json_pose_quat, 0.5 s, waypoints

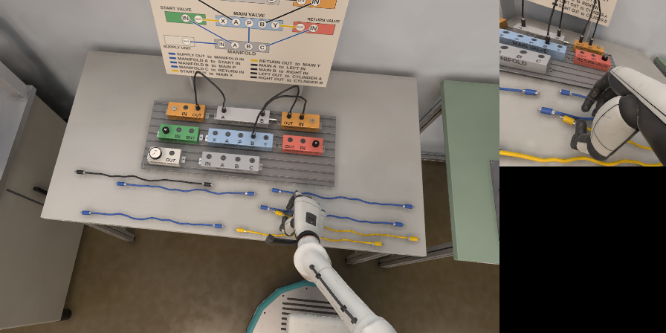R 491 215 32, 14 29 -95, 96 -27 6, 8, tips 24 46 154, 25 88 157, 9 62 105, -14 57 94, -30 55 85. Base. Camera 236 308 1230, 32 3 -95, 10 -100 0
{"arm": {"position": [0.491, 0.215, 0.032], "rotation": [0.074, -0.785, -0.599, -0.143], "gripper": 0.008, "thumb": [0.024, 0.046, 0.154], "index": [0.025, 0.088, 0.157], "middle": [0.009, 0.062, 0.105], "ring": [-0.014, 0.057, 0.094], "little": [-0.030, 0.055, 0.085]}, "base": [0.000, 0.000, 0.000]}

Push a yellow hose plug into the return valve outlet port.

{"arm": {"position": [0.498, 0.233, 0.020], "rotation": [0.053, -0.770, -0.609, -0.185], "gripper": 0.007, "thumb": [0.025, 0.045, 0.155], "middle": [0.009, 0.062, 0.106]}, "base": [0.000, 0.001, 0.000]}
